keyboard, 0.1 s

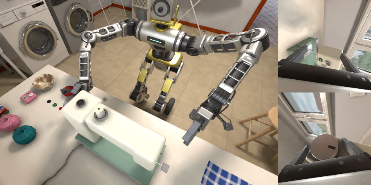R -270 498 326, 10 -46 -88, -27 84 -47, 110. L 179 511 181, -64 35 -69, -30 -93 -19, 110. Camera 711, 1 79 62, 100 -1 0

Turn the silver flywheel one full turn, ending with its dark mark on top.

-
